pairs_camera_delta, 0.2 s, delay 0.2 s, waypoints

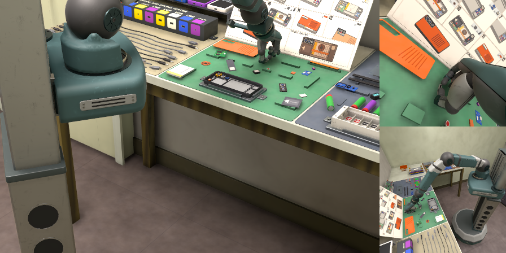R 244 -201 1831, 1 84 55, 65 -42 63, 3, tips 17 33 106, 18 58 107, 6 44 68. Base. Camera 767, 0 -86 -51

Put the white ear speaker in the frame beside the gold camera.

position x=+0 y=+0 z=+0 rotation rx=+0.1 ry=+0.1 rz=+0.1 grip=+5 thumb thumb_x=+0 thumb_y=-4 thumb_z=+1 index index_x=-1 index_y=+5 index_z=+0 middle middle_x=+0 middle_y=+0 middle_z=+4 | base forward=+0 left=+0 turn_left=+0.0
